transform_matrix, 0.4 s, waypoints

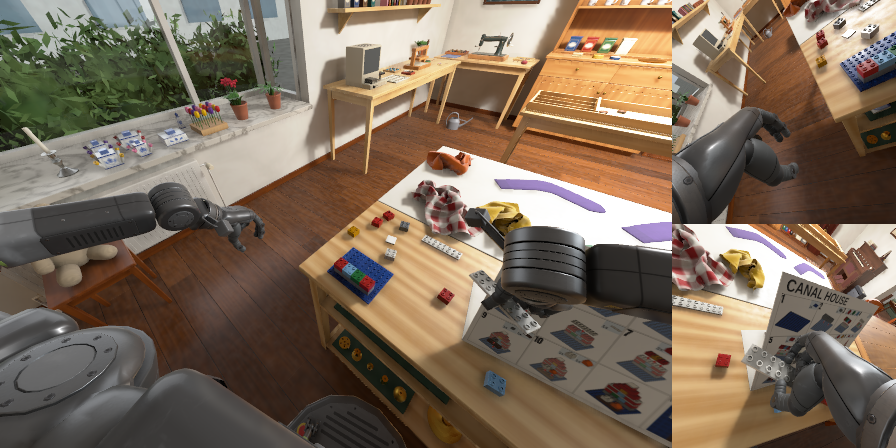R 402 -159 183, 1 7 -100, 69 -72 -4, 16, tips 17 25 107, 18 67 107, 6 44 64, -10 42 57, -22 41 52. L 360 431 132, 0 0 -100, -100 9 0, 42, tips 15 -18 124, 24 -75 125, 7 -75 126, -10 -41 66, -21 -39 60. Base. Head 25 42. Camera 91 37 595, 64 31 -70, 42 -91 -2
right matrix: 0.725 0.689 0.006 0.402 0.687 -0.723 0.067 -0.159 0.051 -0.045 -0.998 0.183; gripper: 0.016; thumb: 0.017 0.025 0.107; index: 0.018 0.067 0.107; middle: 0.006 0.044 0.064; ring: -0.010 0.042 0.057; little: -0.022 0.041 0.052
left matrix: -0.094 -0.996 0.004 0.360 -0.996 0.094 0.001 0.431 -0.001 -0.004 -1.000 0.132; gripper: 0.042; thumb: 0.015 -0.018 0.124; index: 0.024 -0.075 0.125; middle: 0.007 -0.075 0.126; ring: -0.010 -0.041 0.066; little: -0.021 -0.039 0.060
base: 0.000 0.000 0.000
head: 0.431 0.733

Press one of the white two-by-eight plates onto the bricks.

right matrix: 0.545 0.838 -0.003 0.421 0.835 -0.543 0.088 -0.010 0.072 -0.051 -0.996 0.183; gripper: 0.012; thumb: 0.017 0.027 0.105; index: 0.018 0.063 0.106; ring: -0.011 0.042 0.057; little: -0.021 0.041 0.052
left matrix: -0.094 -0.996 0.005 0.360 -0.996 0.094 0.001 0.431 -0.002 -0.005 -1.000 0.132; gripper: 0.043; little: -0.021 -0.039 0.059
